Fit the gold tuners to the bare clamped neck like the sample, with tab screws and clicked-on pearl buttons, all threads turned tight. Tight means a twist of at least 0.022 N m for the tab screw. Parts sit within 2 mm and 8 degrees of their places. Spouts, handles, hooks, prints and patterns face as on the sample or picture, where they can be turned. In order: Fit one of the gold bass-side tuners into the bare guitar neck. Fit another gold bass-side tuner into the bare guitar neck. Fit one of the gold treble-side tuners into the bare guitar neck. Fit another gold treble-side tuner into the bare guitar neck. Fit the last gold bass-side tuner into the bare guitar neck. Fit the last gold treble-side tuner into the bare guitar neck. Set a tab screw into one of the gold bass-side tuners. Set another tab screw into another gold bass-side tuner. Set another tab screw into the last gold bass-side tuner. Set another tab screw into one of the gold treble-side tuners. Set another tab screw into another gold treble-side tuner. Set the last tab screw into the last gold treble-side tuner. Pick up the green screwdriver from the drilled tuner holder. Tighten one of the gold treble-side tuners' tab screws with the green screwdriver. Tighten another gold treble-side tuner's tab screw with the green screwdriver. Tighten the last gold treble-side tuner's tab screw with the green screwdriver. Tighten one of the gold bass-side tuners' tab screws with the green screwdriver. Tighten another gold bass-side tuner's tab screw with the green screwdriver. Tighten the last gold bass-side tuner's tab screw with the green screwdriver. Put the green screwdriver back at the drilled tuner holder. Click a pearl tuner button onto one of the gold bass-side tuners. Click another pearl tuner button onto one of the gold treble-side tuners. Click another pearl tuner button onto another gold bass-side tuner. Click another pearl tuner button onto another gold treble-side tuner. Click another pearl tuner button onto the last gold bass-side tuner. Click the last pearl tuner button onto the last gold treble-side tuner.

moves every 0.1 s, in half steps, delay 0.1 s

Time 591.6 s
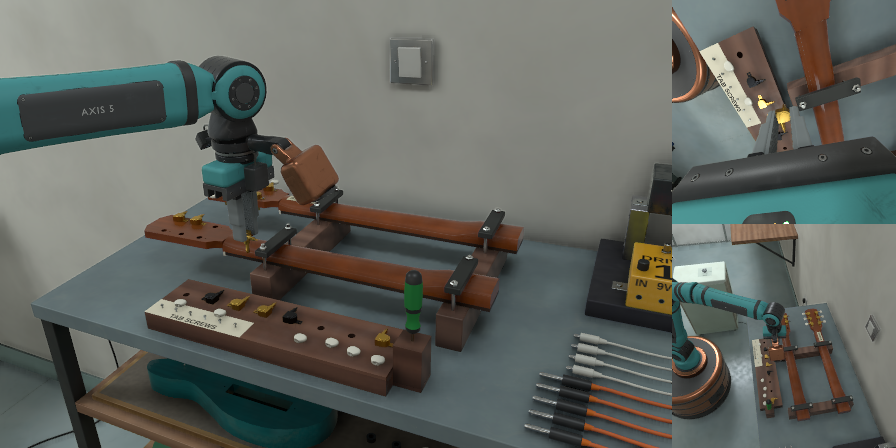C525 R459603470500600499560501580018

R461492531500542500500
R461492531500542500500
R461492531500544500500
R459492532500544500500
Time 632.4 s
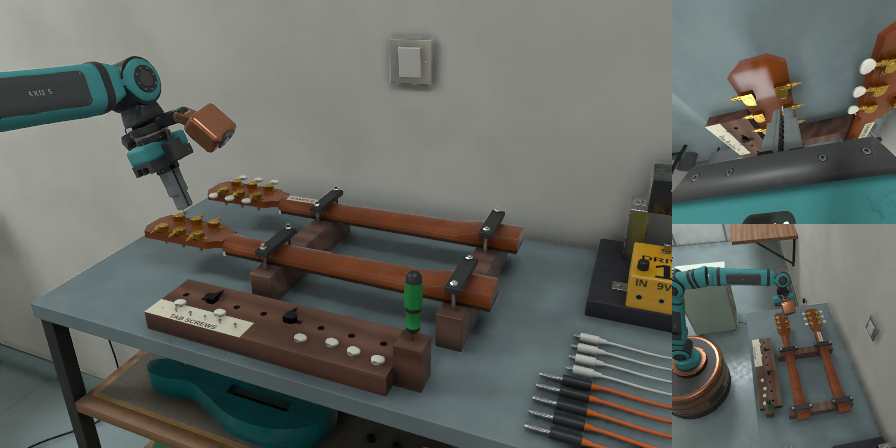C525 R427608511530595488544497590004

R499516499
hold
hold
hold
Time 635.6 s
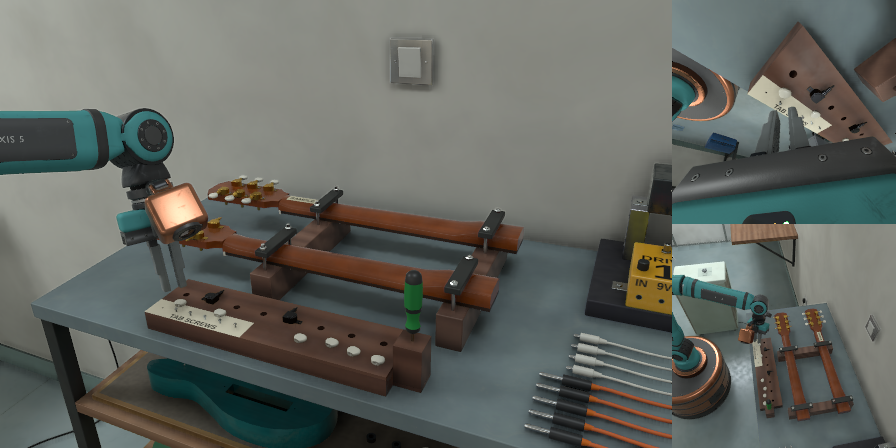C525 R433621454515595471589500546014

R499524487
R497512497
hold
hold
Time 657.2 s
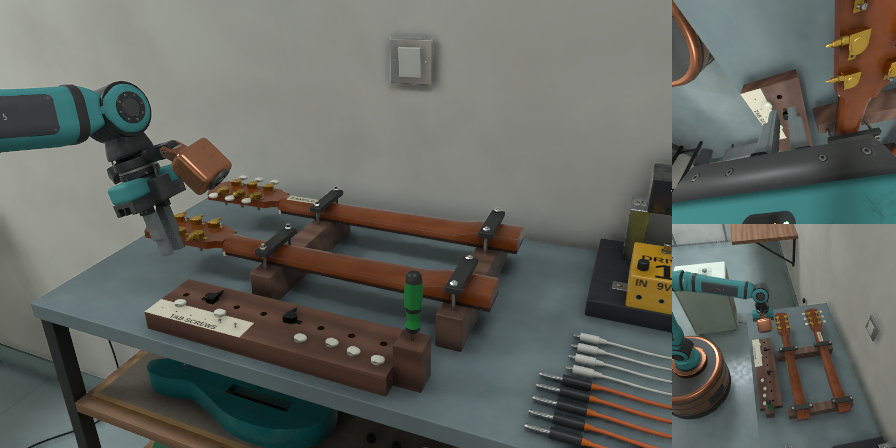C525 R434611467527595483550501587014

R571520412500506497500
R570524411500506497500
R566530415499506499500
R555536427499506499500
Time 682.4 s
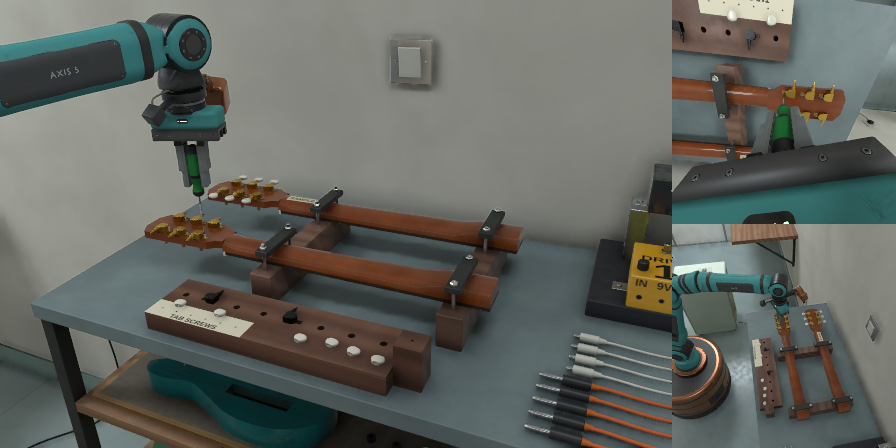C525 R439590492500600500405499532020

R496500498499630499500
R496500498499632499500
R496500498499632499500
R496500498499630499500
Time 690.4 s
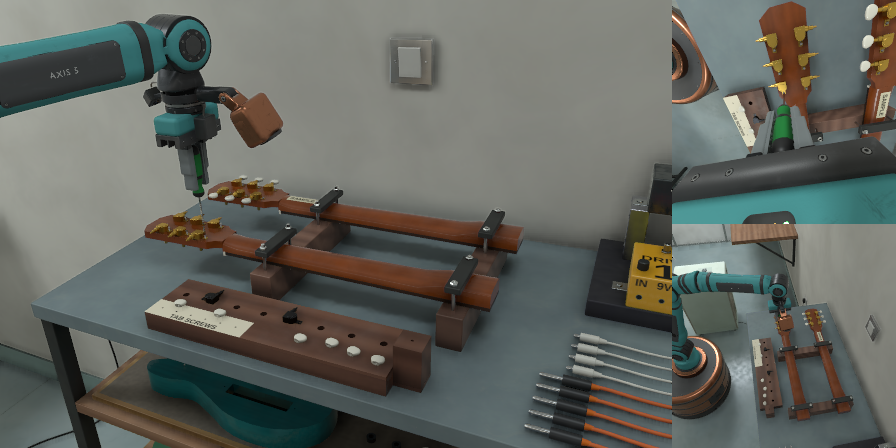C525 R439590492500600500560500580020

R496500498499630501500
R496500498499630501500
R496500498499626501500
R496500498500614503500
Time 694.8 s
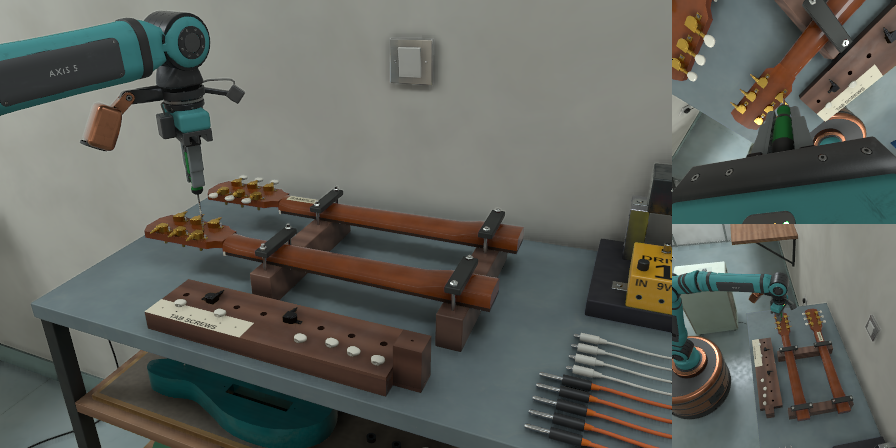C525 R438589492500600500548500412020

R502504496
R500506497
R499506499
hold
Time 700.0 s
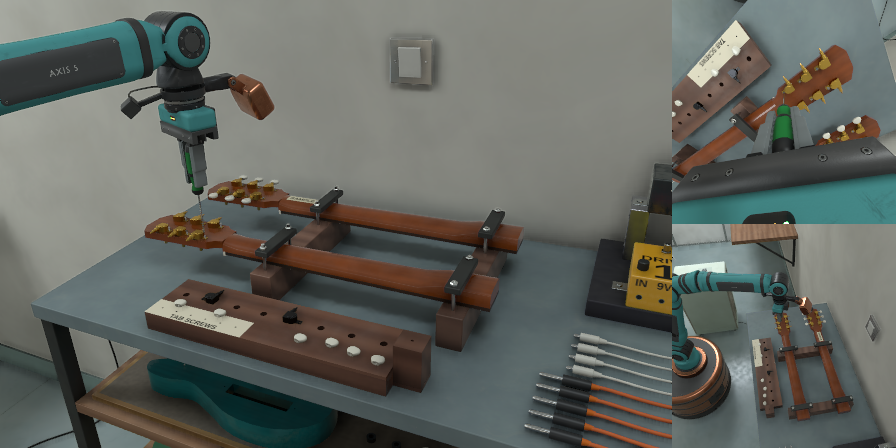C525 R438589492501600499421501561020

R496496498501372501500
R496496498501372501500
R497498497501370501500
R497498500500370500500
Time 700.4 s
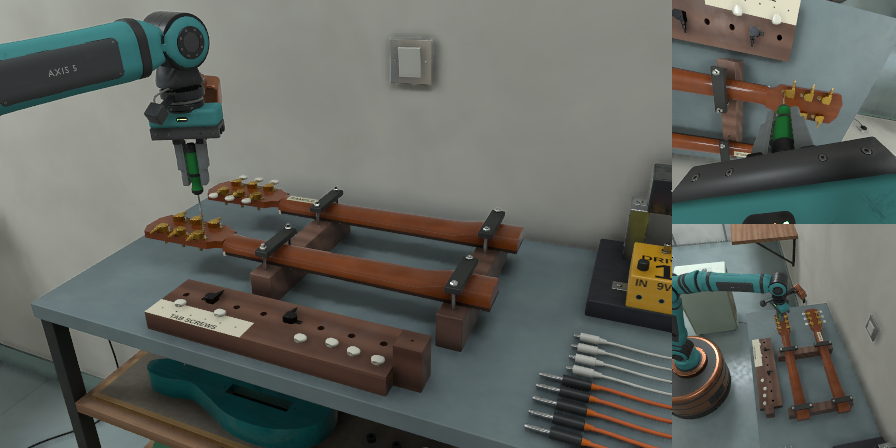C525 R438589492501600500401501483020

R497498500500370500500
R497498500500372500500
R496498498500372500500
R496496498500372500500
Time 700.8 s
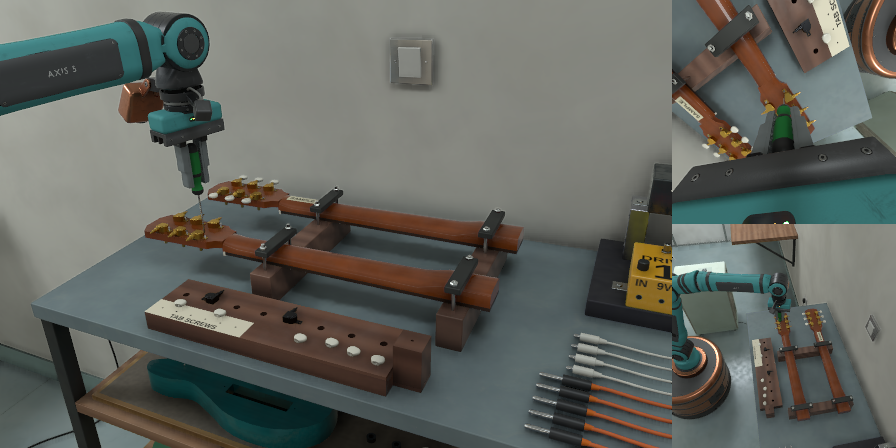C525 R438590492500600501446501416020

R496496498499370499500
R499496499497374500500
R499498499497386500500
R497498500500404500500
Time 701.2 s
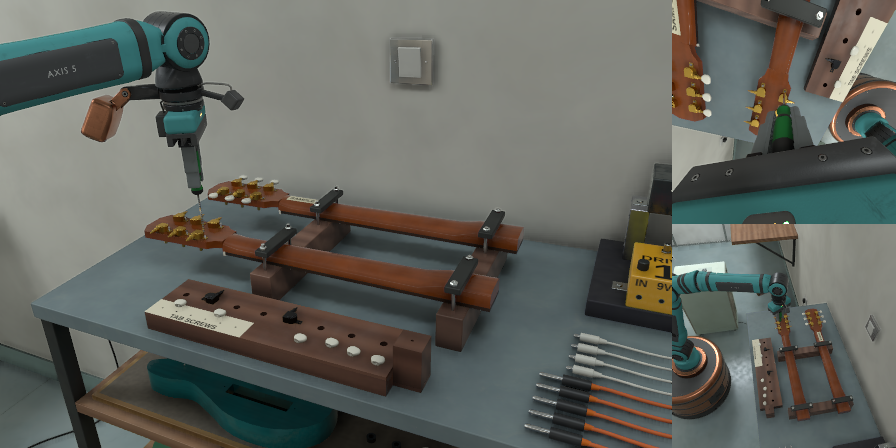C525 R438589492500600500523501403020

R496498498500440500500
R496496498
R499496499499494499500
hold
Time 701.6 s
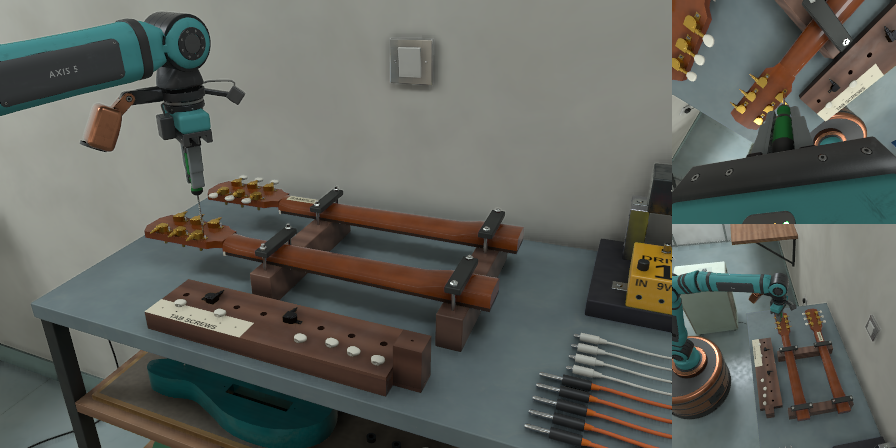C525 R438590492499600500548500412020

hold
R497498497
R499500496
R500504497
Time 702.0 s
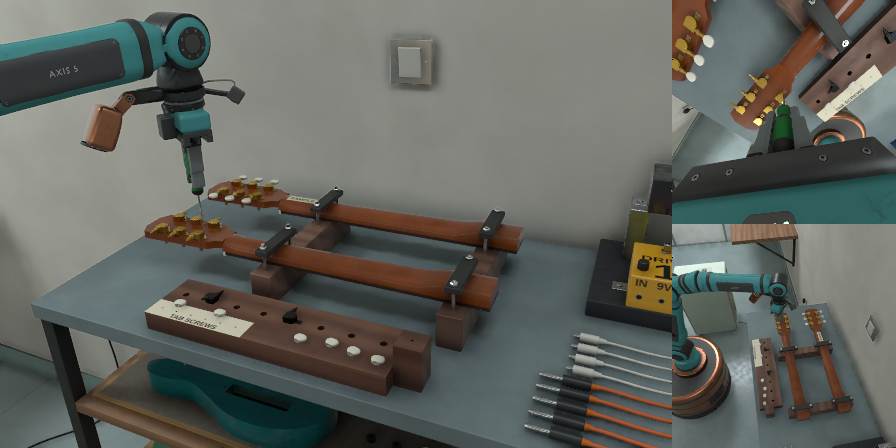C525 R438590492500600500548500412020

R500506497
R499506499
hold
hold
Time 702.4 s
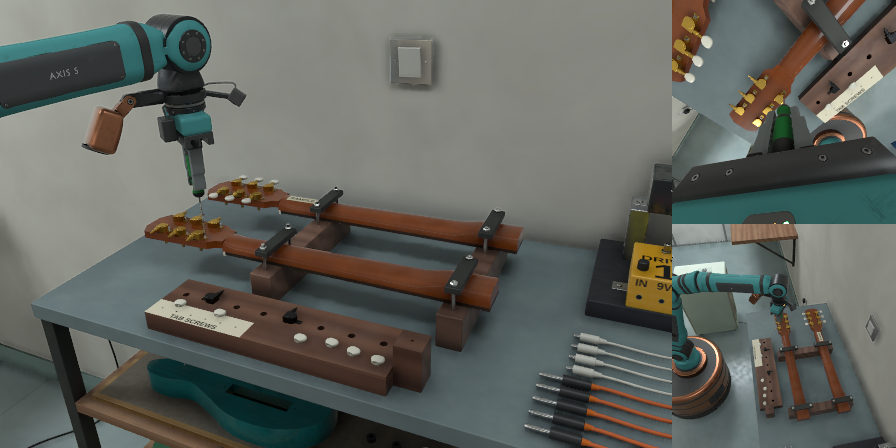C525 R438590492500600501548501412020

R497498500
R497492500
hold
R494492500
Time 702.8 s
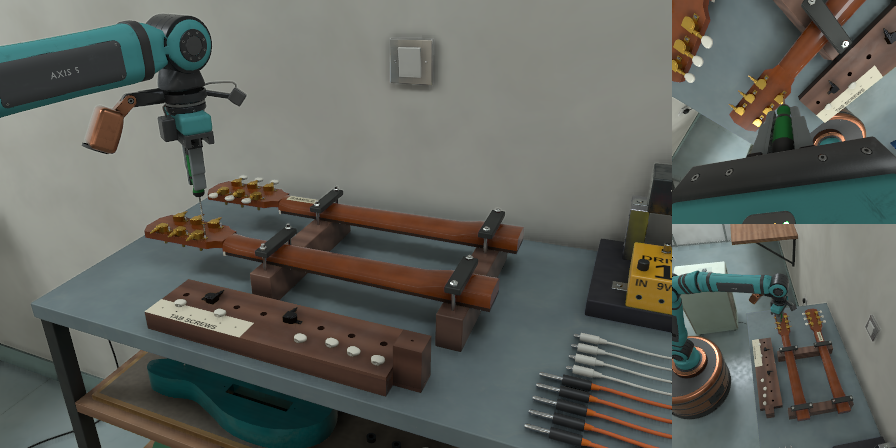C525 R438590492500600500548500412020

hold
hold
hold
hold
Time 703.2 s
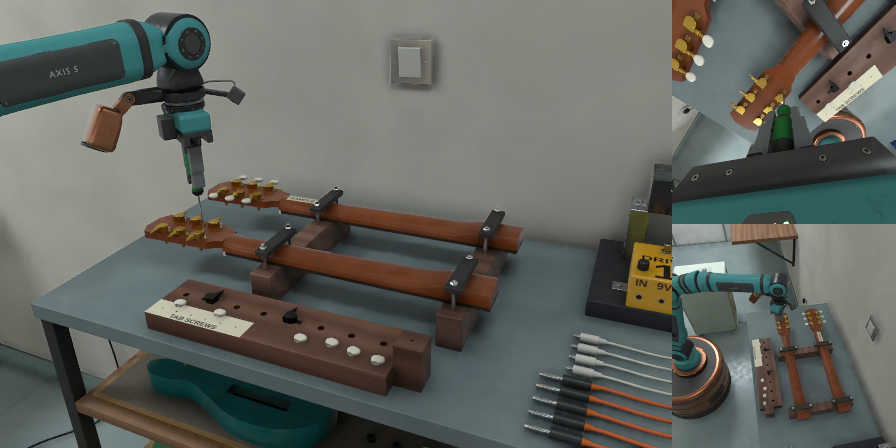C525 R438590492500600500548500412020

R499498496
R499502496
R499506496
R499506499
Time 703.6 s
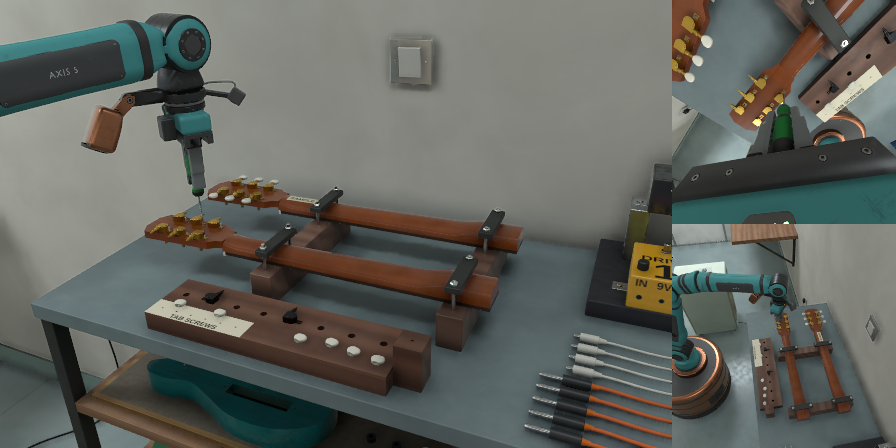C525 R438590492500600500548500412020

hold
hold
R497500500500530500500
R497500500500564500500
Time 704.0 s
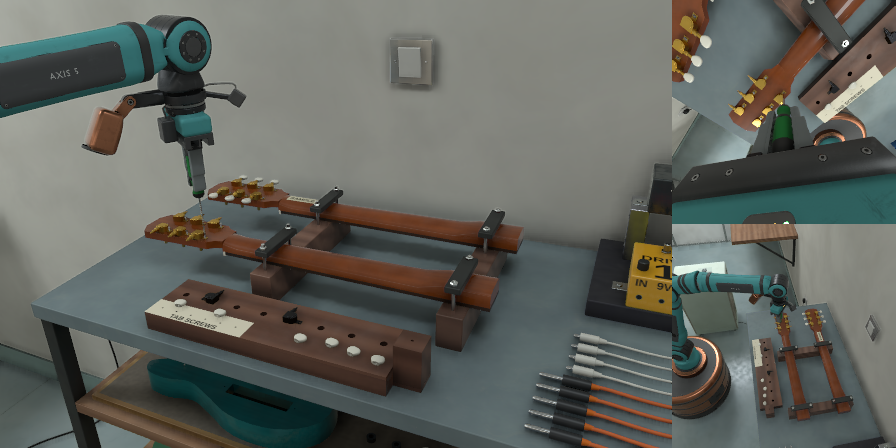C525 R438591492500600500544500410020

R497500500500598500500
R497500500500618500500
R497500500501628499500
R497500500501630499500
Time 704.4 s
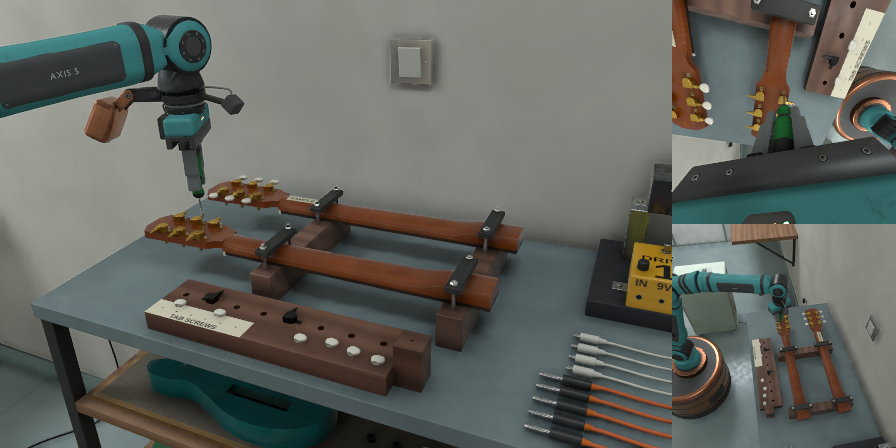C525 R438591492500600500476500403020

R497500500501630499500
R499500499503630500500
R499500499501630499500
R499500499501630499500
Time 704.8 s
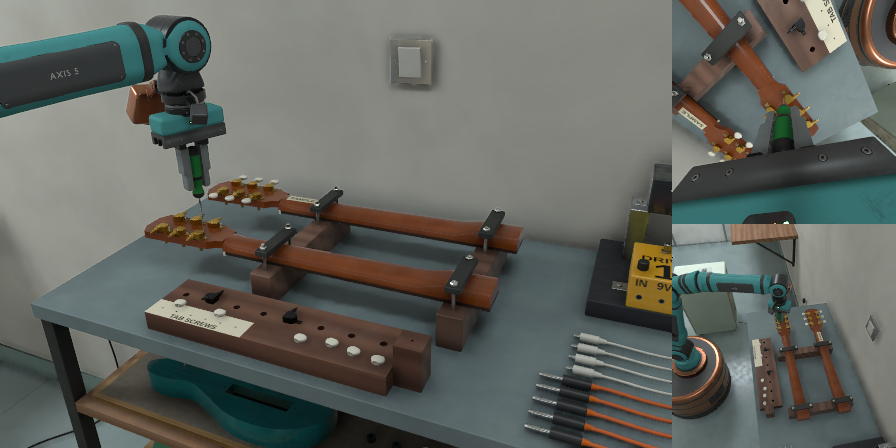C525 R438591492500600500412500452020

R499500499500630500500
R499500499500630500500
R497500497499630499500
R496500498499630499500
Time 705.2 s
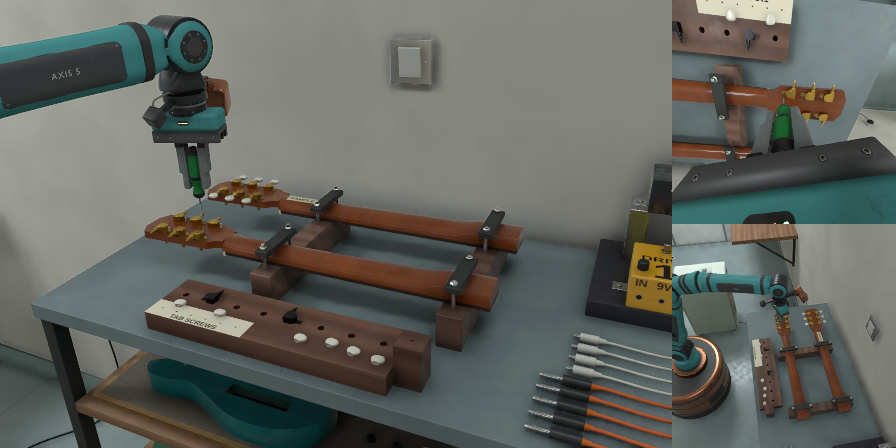C525 R439591492500600500406499533020

R497500497499630499500
R497500497499630499500
R497500497499630499500
R496500498499630499500
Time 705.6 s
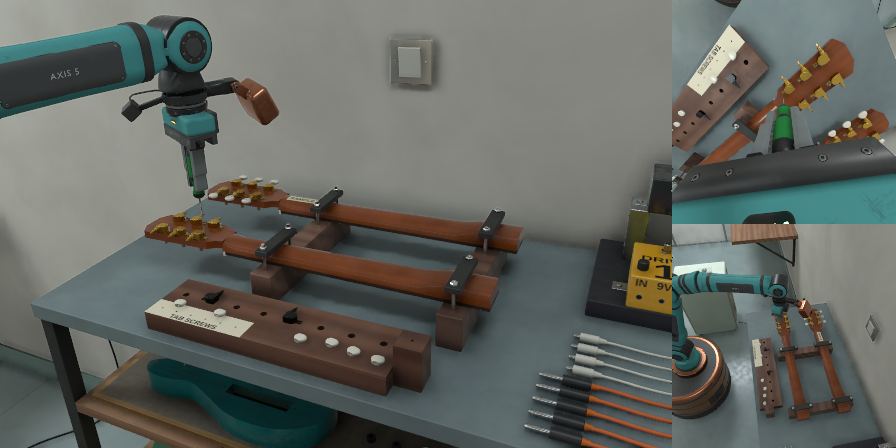C525 R439591492500600500461500592020

R496500498497630500500
R496500498499630501500
R496500498499628501500
R496500498499628501500
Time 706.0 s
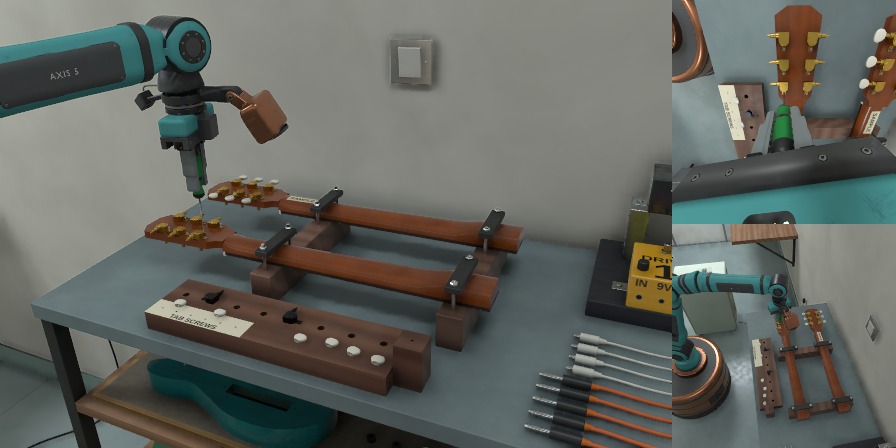C525 R439591492500600500542500591020

R496500498499630501500
R496500498499630501500
R496500498499630501500
R496500498500626503500
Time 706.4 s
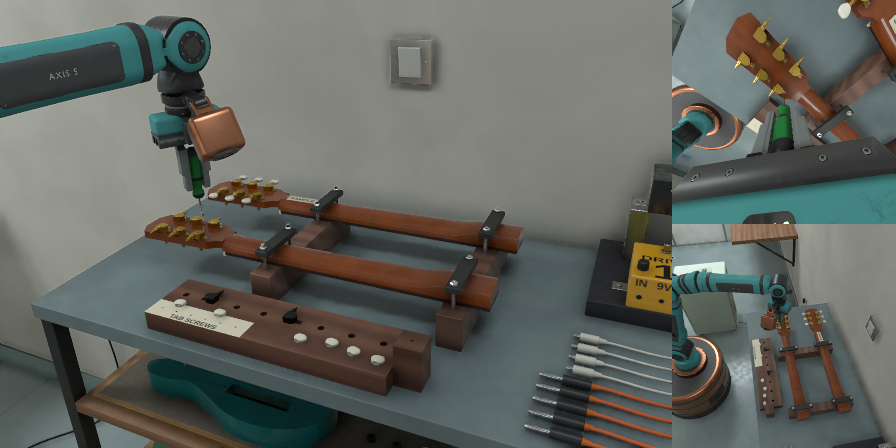C525 R438591492501600500595499530020

R497500500500614503500
R497500500500596503500
R497494500499560501500
R496488498500522500500
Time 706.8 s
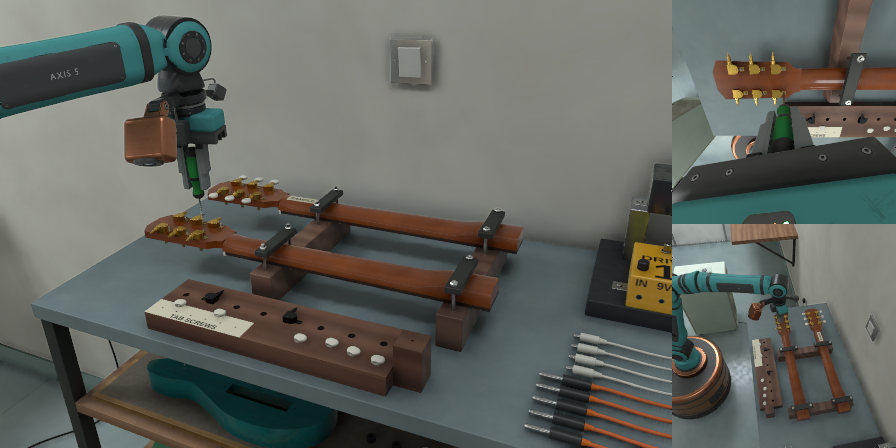C525 R438591492500600500595500468020

R496486498501474501500
R497490497501436501500
R499496499500404500500
R499498499501384499500
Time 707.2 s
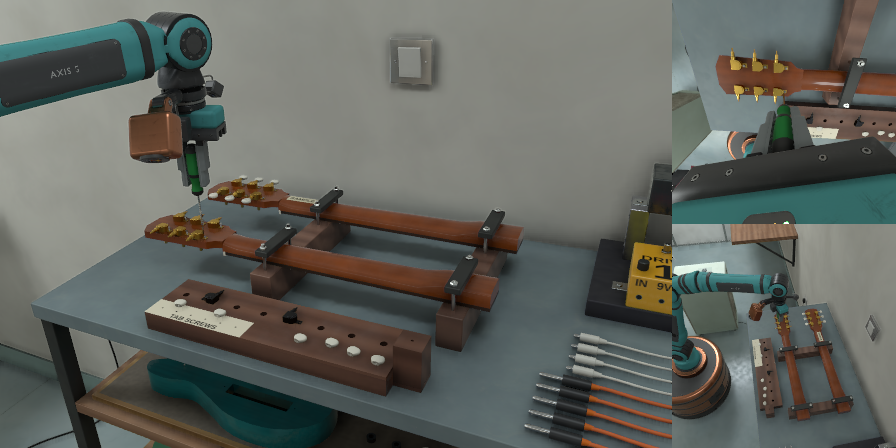C525 R438590492499600500600501500020

R497496500501374499500
R497496500501372499500
R497496500500372497500
R497496500500372497500
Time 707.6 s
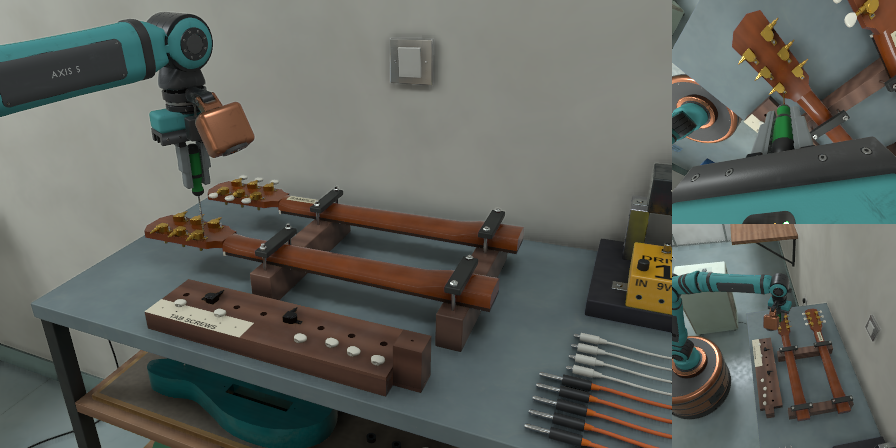C525 R438590492499600499568501573020

R497496500501372499500
R497496500500370500500
R497498500500370500500
R497498500500370500500
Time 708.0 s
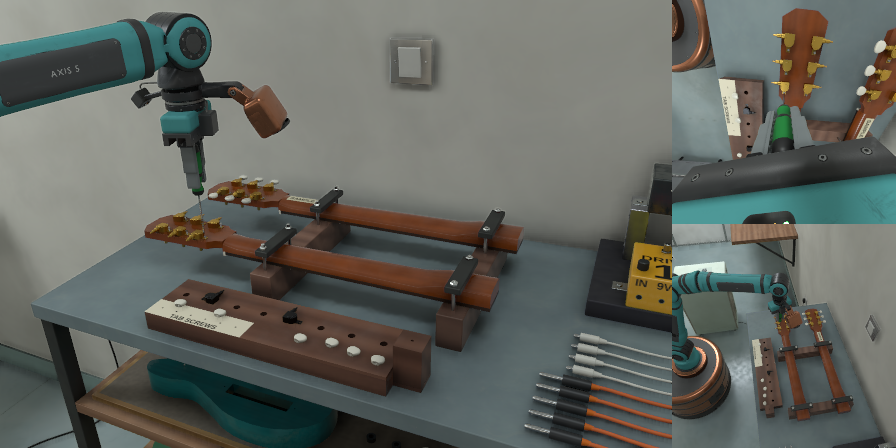C525 R438590492500600499492501600020

R496498498503372500500
R497496497503372500500
R497496497500372500500
R497496500500370500500
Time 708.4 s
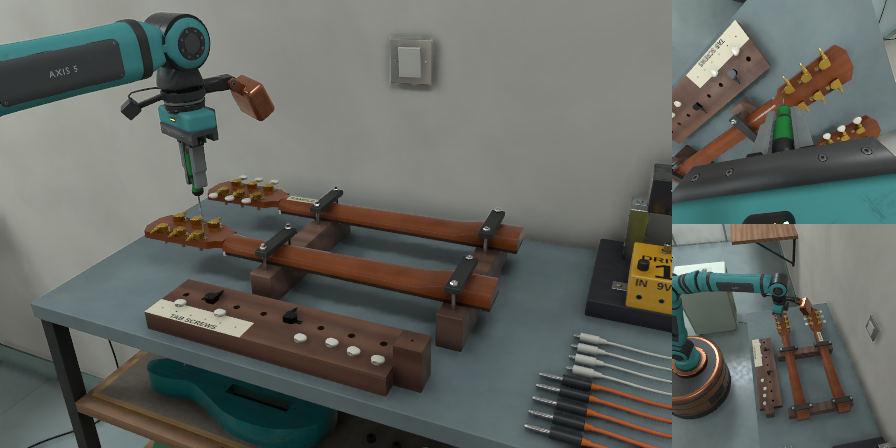C525 R438590492501600500421501562020

R496498501500372500500
R497498500501372501500
R496496498501372501500
R497498500500370500500
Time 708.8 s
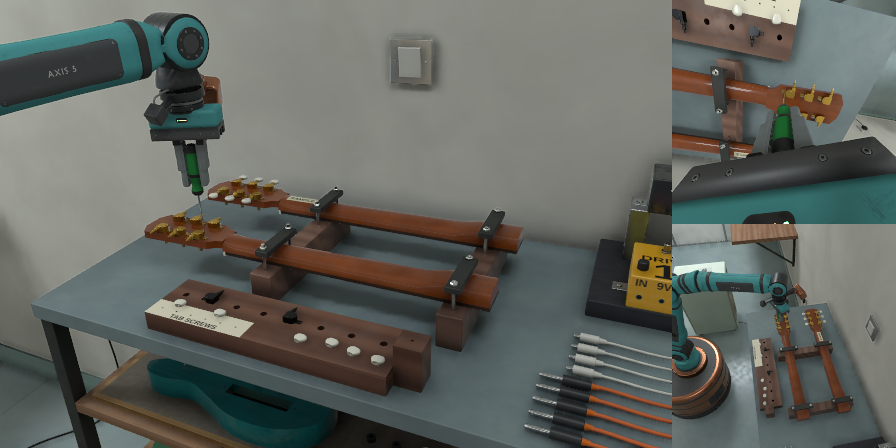C525 R438590492501600500401501483020

R496498498500370500500
R496498498500370500500
R497496497499372501500
R497496500500372500500
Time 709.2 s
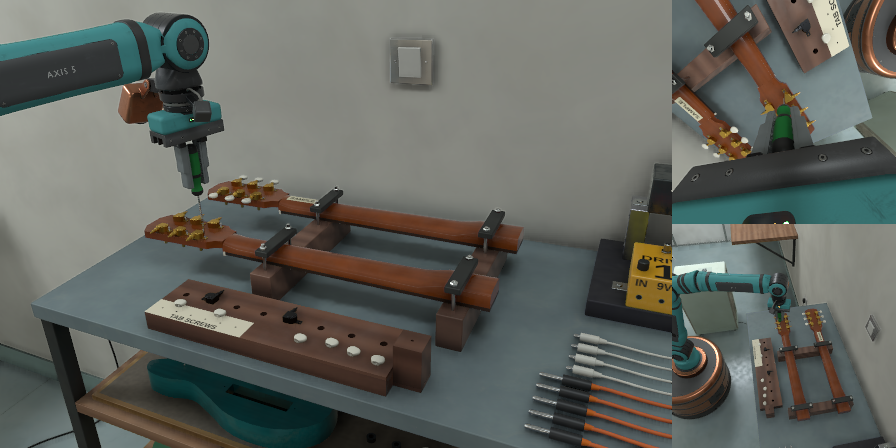C525 R438590492500600501446501416020

R497498500500372500500
R497498500500374500500
R497498497499386499500
R499496499499404499500
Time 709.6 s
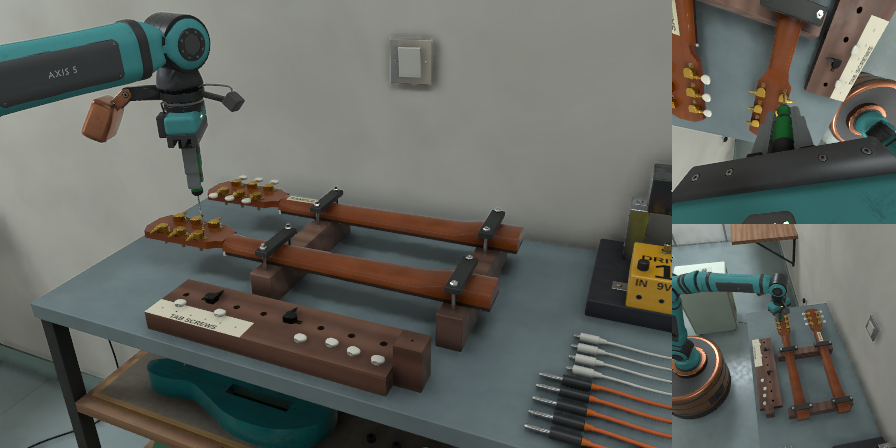C525 R438590492499600501523501403020

R496496498499440499500
R497496500500472500500
hold
hold
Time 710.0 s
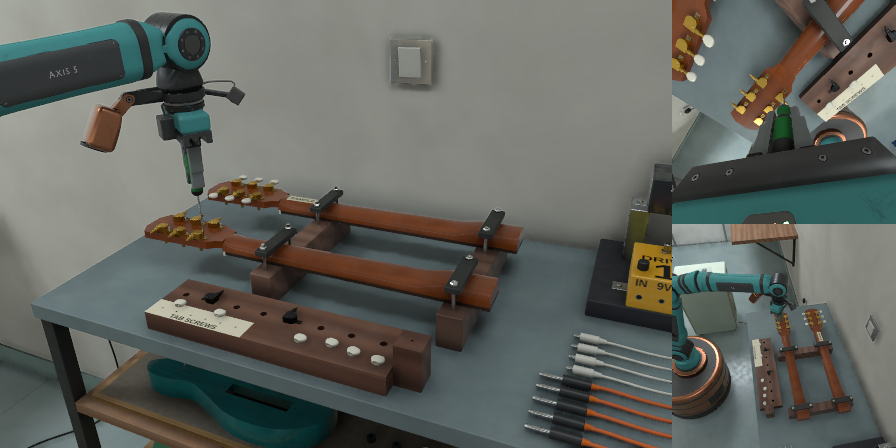C525 R438590492499600501548501412020

hold
R499498496499500499500
R502500493
R500504494
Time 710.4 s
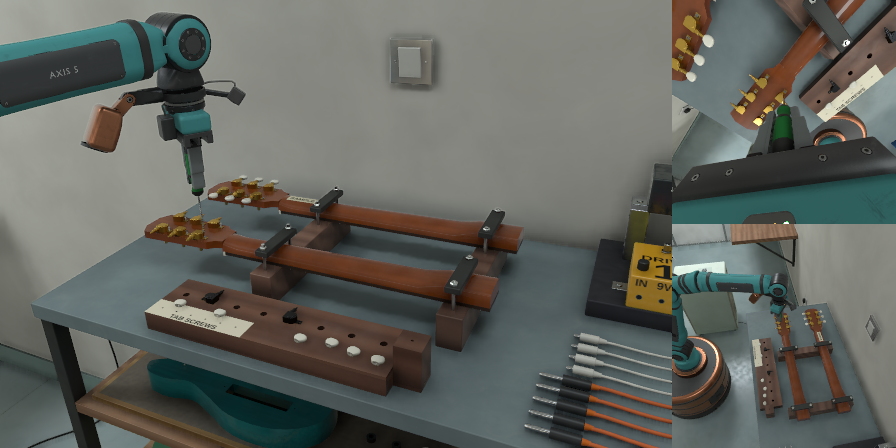C525 R438590492500600500548500412020

R500506497
R497506500
hold
hold
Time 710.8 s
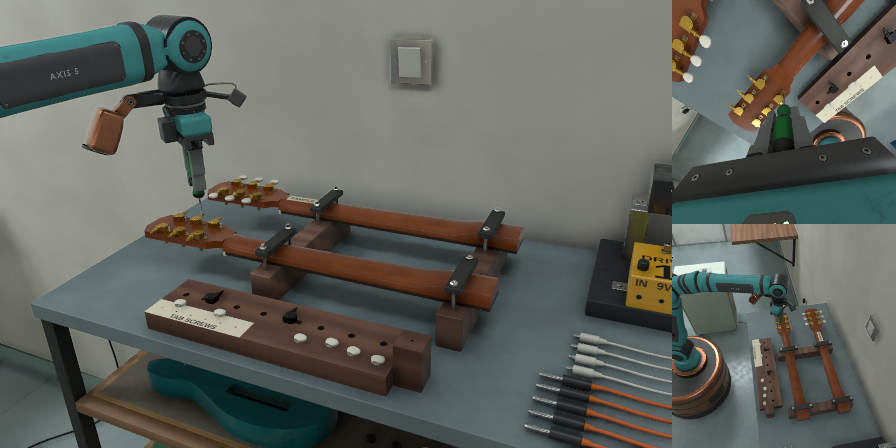C525 R438591492500600500548500412020

R499498499
R497492500
hold
R493492501
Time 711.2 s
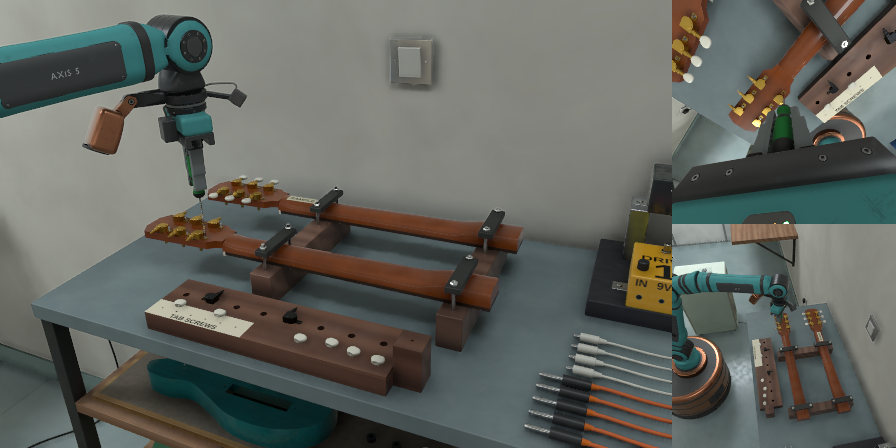C525 R439590492500600500548500412020

hold
hold
hold
R499496499
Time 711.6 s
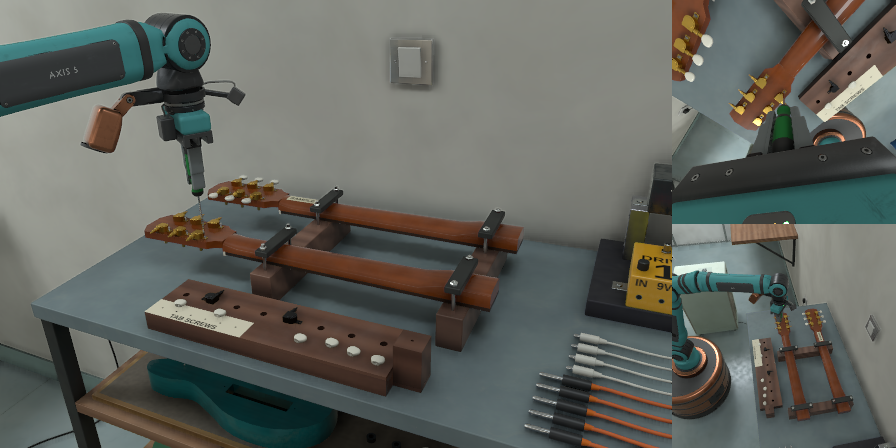C525 R438590492500600500548500412020

R500498497
R499504499
R499508499
hold
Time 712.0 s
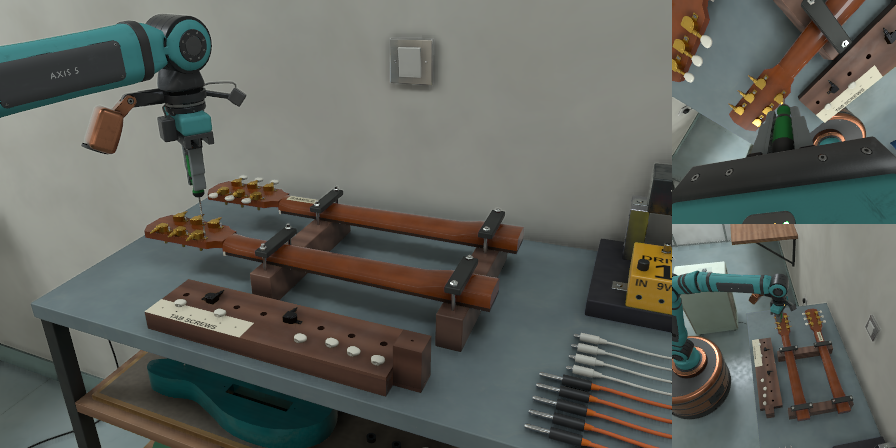C525 R438591492500600500548500412020

hold
R497500500500532500500
R497500500500566500500
R497500500500598500500
